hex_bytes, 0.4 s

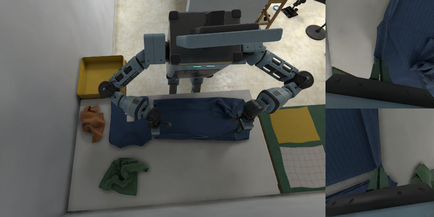R -34 1034 210, 3 95 -30, 5 -30 -95, 4. L 476 963 228, 1 95 -30, -4 30 95, 4. Base. Camera 1114, 1 94 35, 100 -1 0

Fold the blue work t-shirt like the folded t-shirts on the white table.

7FA85381C800800800F4A7F87AD81D800800800F207C1800800
